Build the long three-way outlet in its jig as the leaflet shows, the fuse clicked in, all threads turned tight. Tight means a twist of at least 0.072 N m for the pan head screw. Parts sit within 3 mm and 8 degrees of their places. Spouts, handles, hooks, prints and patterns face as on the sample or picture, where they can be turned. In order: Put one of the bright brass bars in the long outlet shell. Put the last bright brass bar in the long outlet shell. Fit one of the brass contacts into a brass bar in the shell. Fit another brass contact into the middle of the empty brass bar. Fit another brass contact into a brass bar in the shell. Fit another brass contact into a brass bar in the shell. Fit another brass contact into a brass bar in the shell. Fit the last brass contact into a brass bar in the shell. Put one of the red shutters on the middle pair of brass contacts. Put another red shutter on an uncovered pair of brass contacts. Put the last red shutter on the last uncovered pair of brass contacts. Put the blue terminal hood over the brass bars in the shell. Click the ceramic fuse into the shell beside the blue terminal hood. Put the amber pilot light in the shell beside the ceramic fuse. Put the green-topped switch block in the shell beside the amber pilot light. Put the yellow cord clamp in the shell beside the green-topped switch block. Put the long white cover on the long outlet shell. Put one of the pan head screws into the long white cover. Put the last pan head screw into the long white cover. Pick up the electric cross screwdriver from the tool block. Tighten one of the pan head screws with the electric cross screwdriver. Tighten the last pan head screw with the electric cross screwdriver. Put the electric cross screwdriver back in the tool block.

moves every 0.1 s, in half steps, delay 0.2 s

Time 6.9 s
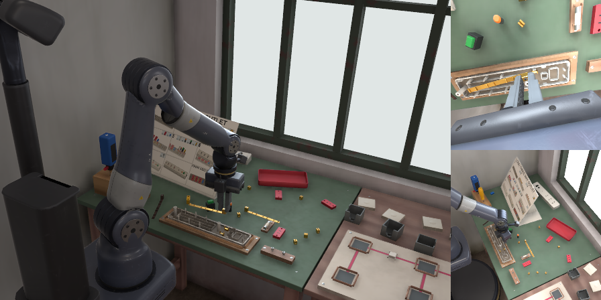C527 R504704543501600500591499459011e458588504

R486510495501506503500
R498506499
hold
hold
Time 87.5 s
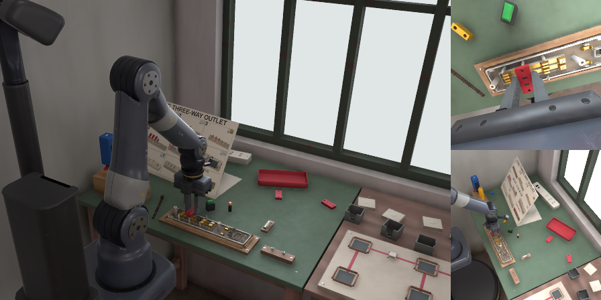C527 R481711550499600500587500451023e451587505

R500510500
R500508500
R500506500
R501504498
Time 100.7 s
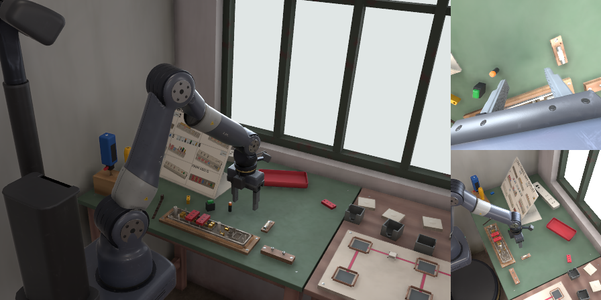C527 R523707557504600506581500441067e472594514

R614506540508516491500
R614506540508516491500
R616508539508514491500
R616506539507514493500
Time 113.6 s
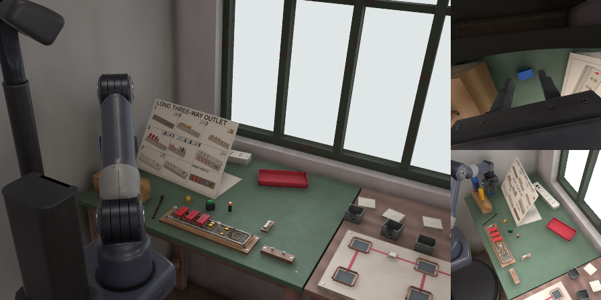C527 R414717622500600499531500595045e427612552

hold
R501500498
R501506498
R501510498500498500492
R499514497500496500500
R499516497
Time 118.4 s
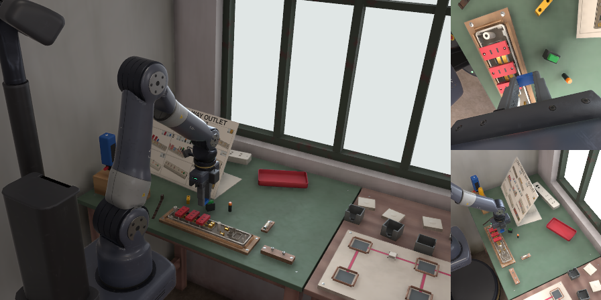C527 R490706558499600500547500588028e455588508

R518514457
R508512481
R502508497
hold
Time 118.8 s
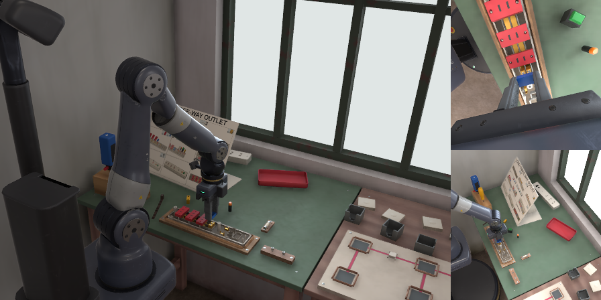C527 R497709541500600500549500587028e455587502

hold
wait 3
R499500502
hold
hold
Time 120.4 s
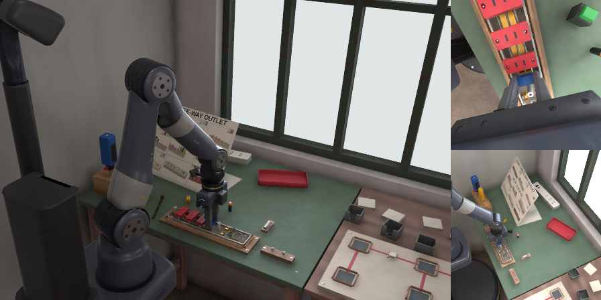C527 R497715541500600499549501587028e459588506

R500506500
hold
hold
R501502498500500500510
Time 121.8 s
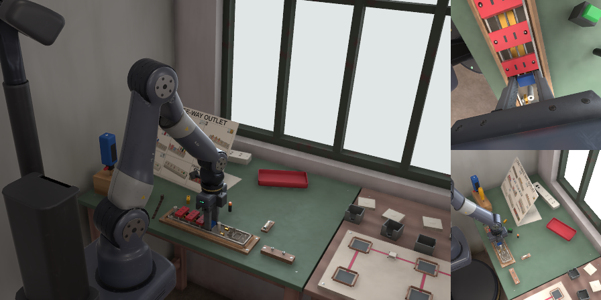C527 R497717541500600499549501587033e461589508

R520456502500500500522
R554466506
R587480512500498500500
R603496513
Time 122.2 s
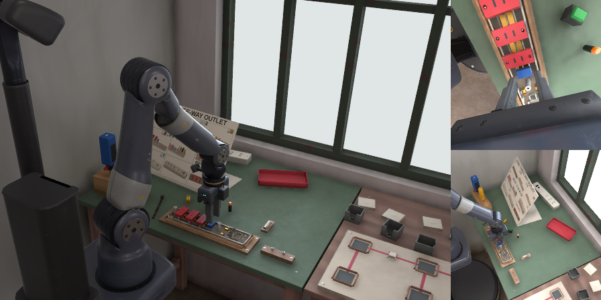C527 R498710541500600500549501587034e457587504

R606508512500496500500
R607516514
R606518512501496498500
R588522510
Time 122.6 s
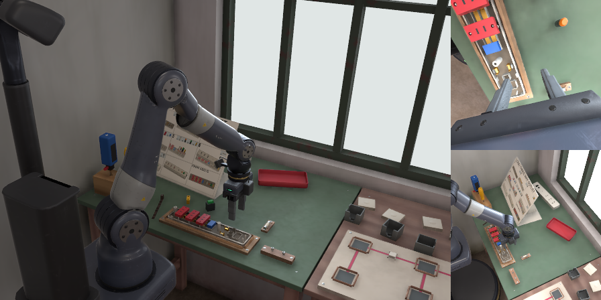C527 R519708544499600500547501588055e468591508

R569526509
R540522506
R518516503
hold
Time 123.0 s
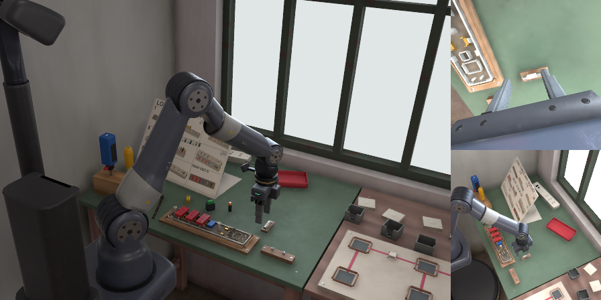C527 R538713547499600500545500589055e483599514

R500500500500498500500
R498498499
R498500499500500500500
hold
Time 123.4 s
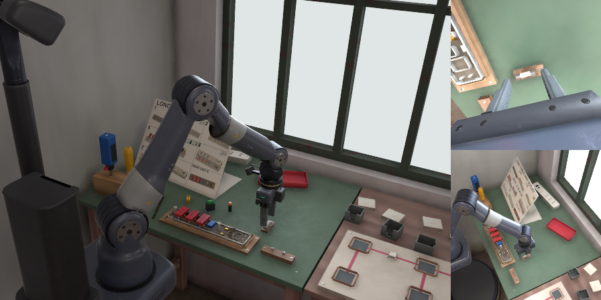C527 R541715547499600500545500589055e485601515

R498504499500502500500
R499510497500504500492
R499514497
R499514497500502500500
R500512500500502500500
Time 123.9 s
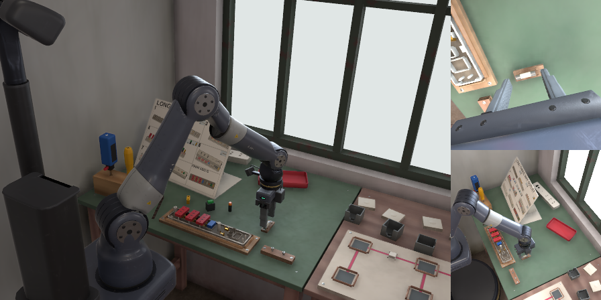C527 R541717547499600500546500589052e486602515

R500510500
R500506500
R498504499
hold
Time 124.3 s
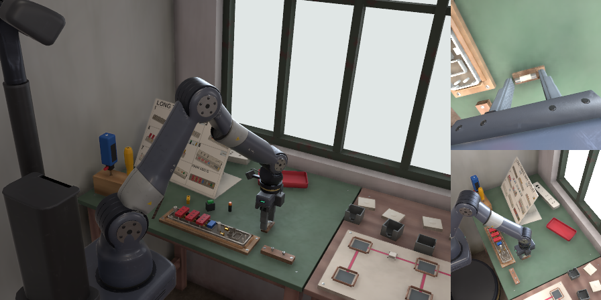C527 R541720547499600500547501588047e487603516

R498500499500500500481
hold
hold
hold
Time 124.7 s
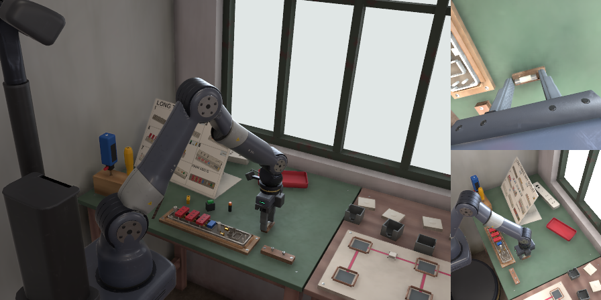C527 R541720547499600500547501588047e487603516

hold
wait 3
R498488499
R497476498
R483464493
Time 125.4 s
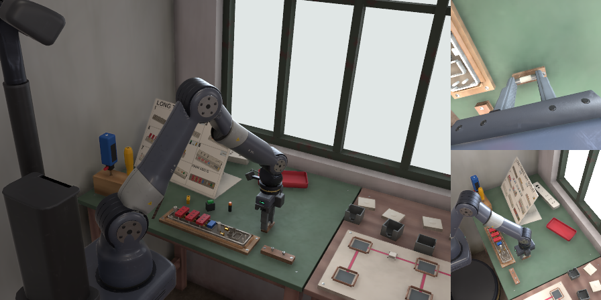C527 R541720547499600500547501588037e487603516

R461458485
R431458477500502500500
R410464469
R397474465500502500500
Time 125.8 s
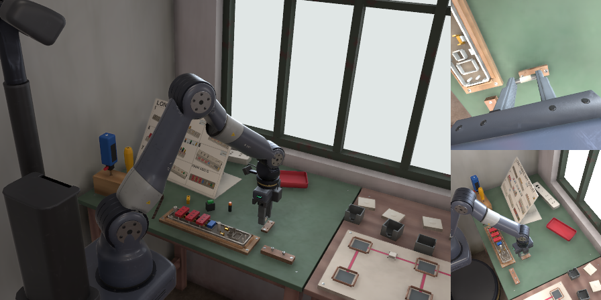C527 R537713546500600500547500588037e482599513

R399484467
R411498470
R434508476499502502500
R461512485
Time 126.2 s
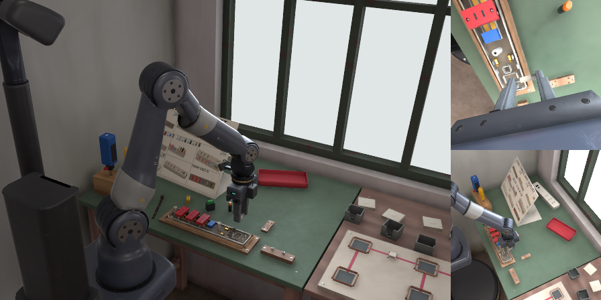C527 R516708539500600500548500587037e465590505

R485510494
hold
R500502500
hold
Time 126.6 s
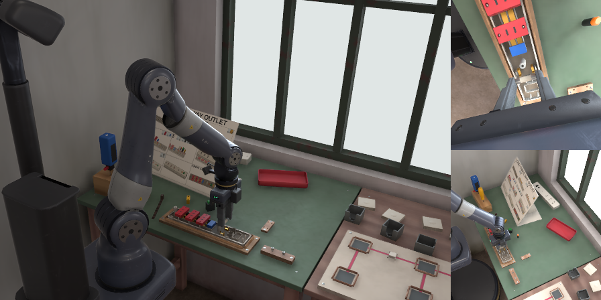C527 R507709535500600499549501587037e460588502

hold
R500508500
R500516500
R500520500500502500500
R499520497
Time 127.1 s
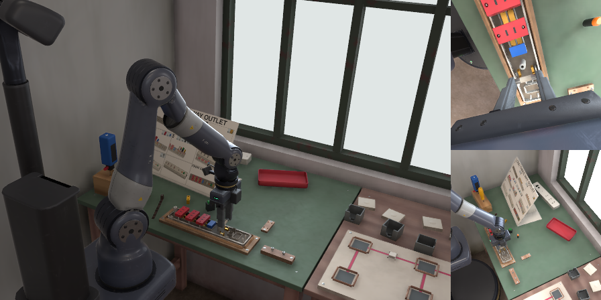C527 R507710535500600499549501587037e461588503

R499518497
R500514500
R500512500
R500510500
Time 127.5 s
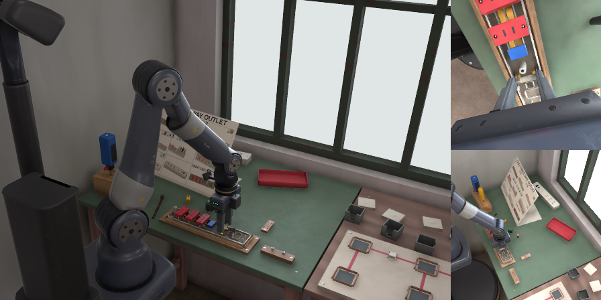C527 R507714535499600499550501587037e464589505

R500512500
R500514500
R498516499
R498520499
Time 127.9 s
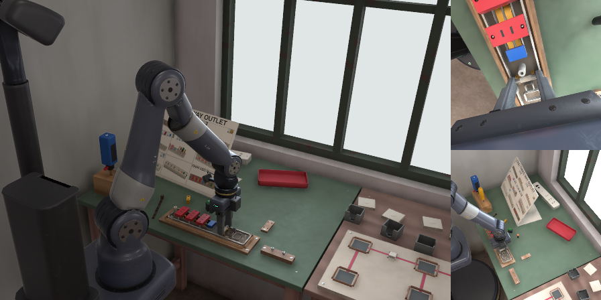C527 R507717535500600499550501587037e465590506

R498522499
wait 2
R498512499
R498504499
R498502499
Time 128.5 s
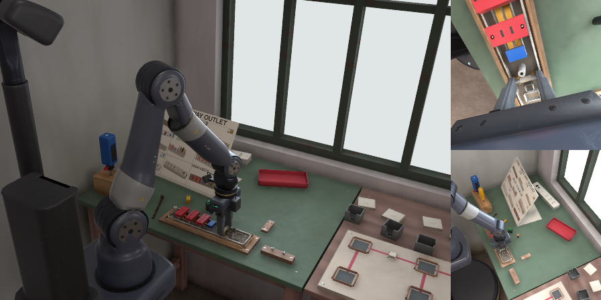C527 R507717535500600500550500587037e466590506

R498500499502502501510
R498500499502502501506
R501500498500500500500
hold
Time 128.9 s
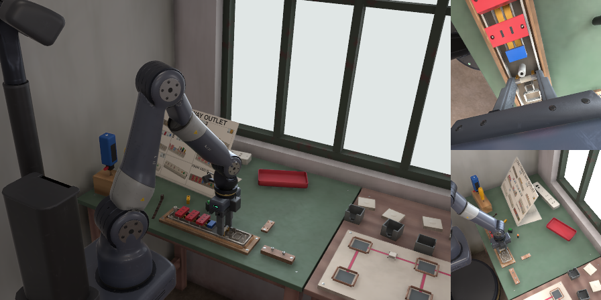C527 R507717535500600500550500586043e465590506

R500500500
hold
hold
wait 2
R500486500
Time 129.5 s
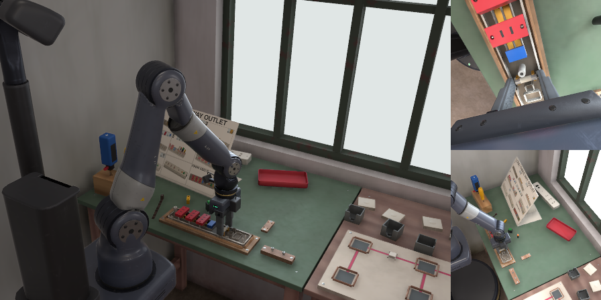C527 R507717535500600500550500586043e465590506

R500472500
R500460507
R502454521500500500486
R509462557
R515476591500498500500
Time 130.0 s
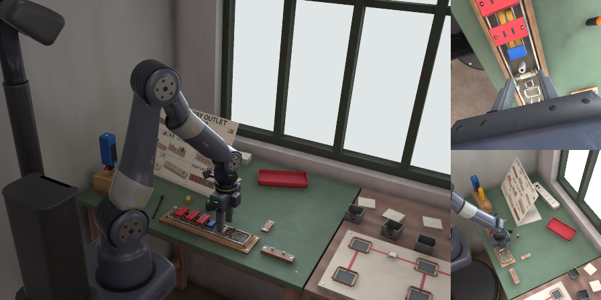C527 R507712536500600500550500586043e462589504

R517492612
R517504616
R512516598
R509520572
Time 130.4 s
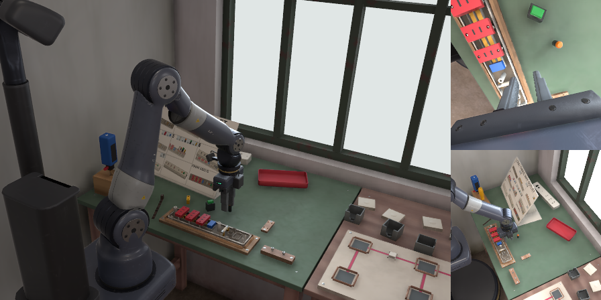C527 R509706553500600500549500587029e463590510

R506520541
R504514515
R501508503
hold
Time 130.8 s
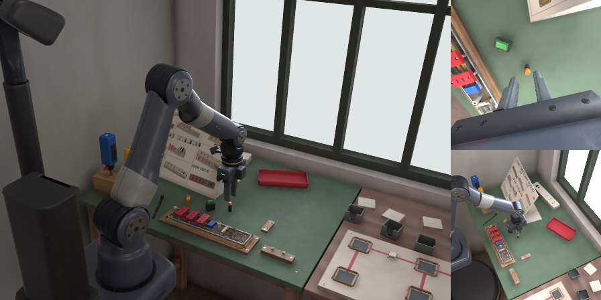C527 R511709569500600499549501587029e469596521

R499500497500498500500
hold
hold
hold
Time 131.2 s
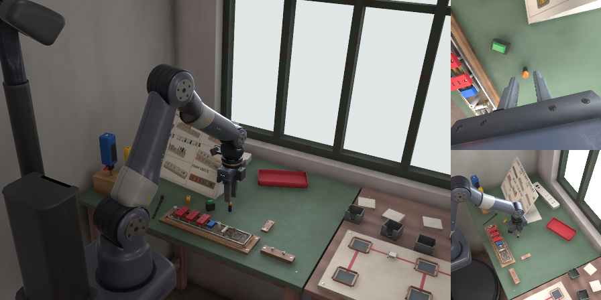C527 R511711570500600500549500587029e469596522

hold
R500508500
R498516499500500500492
R498522499
R499524497
R499522497
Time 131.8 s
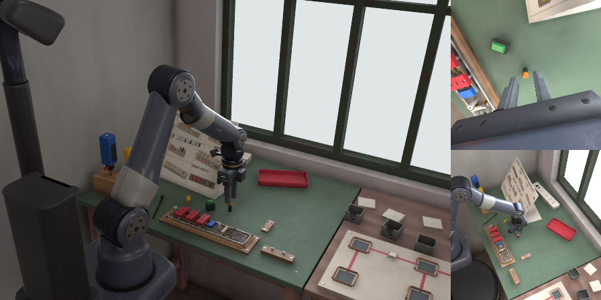C527 R511712570500600500549500587029e470597523

R498518499
R500512500
R500506500
hold
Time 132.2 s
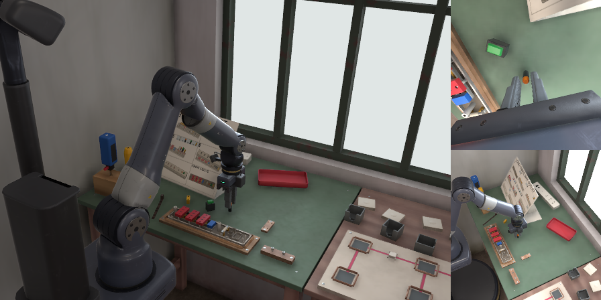C527 R511718570500600500549501587021e472599525

hold
R499498497500500500487
hold
hold
hold
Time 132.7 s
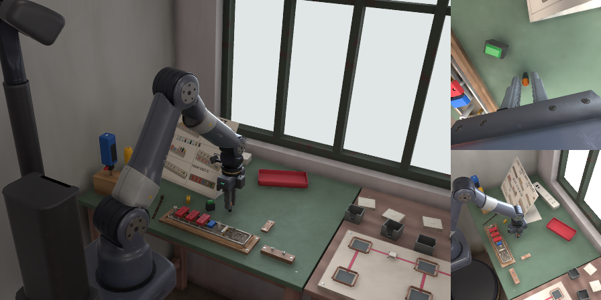C527 R511719570500600500549501587020e472599525

hold
hold
R501490498
R499478494
R499466477
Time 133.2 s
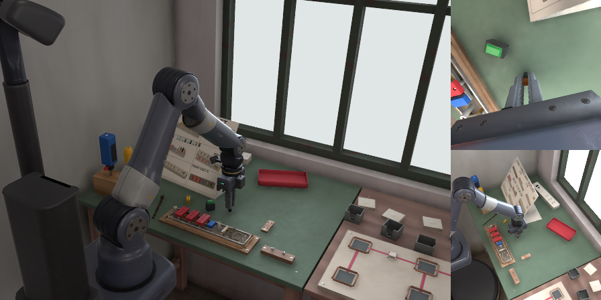C527 R511718570500600499549501587011e472599525

R499458453
R499458424
R501466401
R500476391
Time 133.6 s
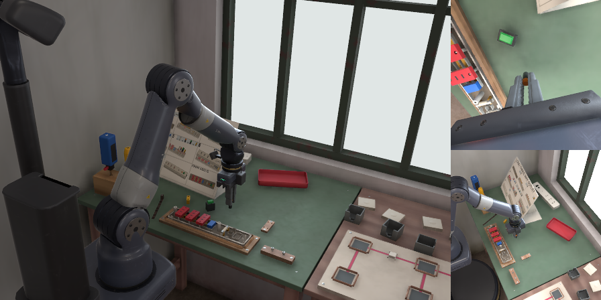C527 R511711564500600500549500587011e469595520

R499484392
R498496404
R498506426
R501512457
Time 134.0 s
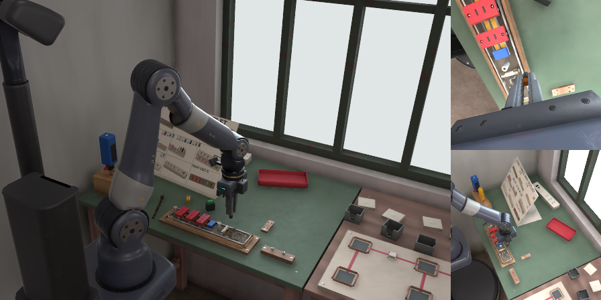C527 R512706541500600500549500587011e463589505

R501512481
hold
hold
hold
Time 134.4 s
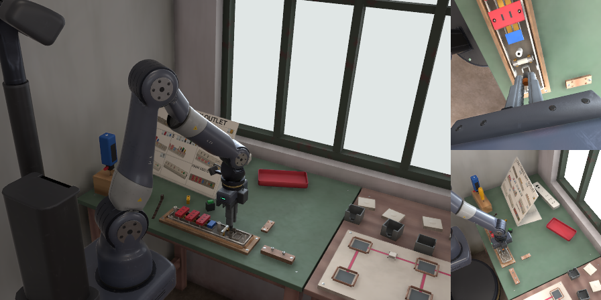C527 R512708533500600500549501587011e462588502

R500508500
R500516500
R500520500
R501520498
R501516498
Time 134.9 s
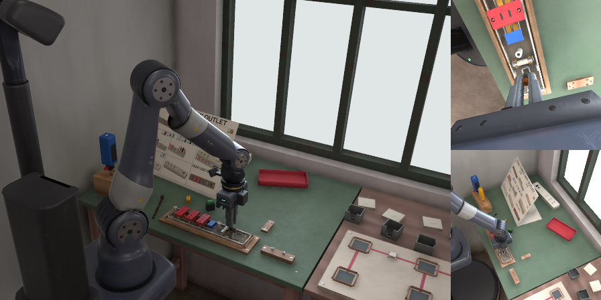C527 R512710533500600500549501587011e463589502

R500512500
R500510500
R498508499
R498506499
